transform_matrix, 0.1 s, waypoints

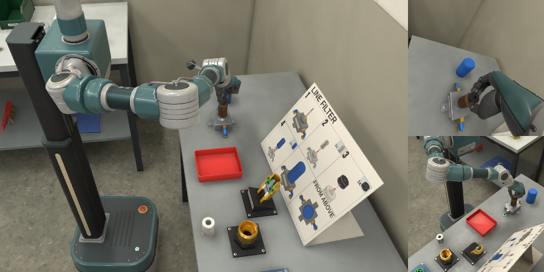R 504 89 125, 0 0 -100, 48 88 0, 21, tips 13 29 124, 24 65 125, 5 64 125, -10 43 56, -22 42 51. Base. Camera 425 -958 968, 1 71 -70, 100 0 1
matrix: -0.878 0.478 0.002 0.504 0.478 0.878 0.000 0.089 -0.002 0.001 -1.000 0.125; gripper: 0.021; thumb: 0.013 0.029 0.124; index: 0.024 0.065 0.125; middle: 0.005 0.064 0.125; ring: -0.010 0.043 0.056; little: -0.022 0.042 0.051
base: 0.000 0.000 0.000

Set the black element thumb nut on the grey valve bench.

matrix: -0.875 0.484 -0.001 0.504 0.484 0.875 0.001 0.089 0.001 0.000 -1.000 0.126; gripper: 0.007; thumb: 0.016 0.054 0.115; index: 0.022 0.053 0.121; middle: 0.005 0.052 0.119; little: -0.021 0.041 0.051
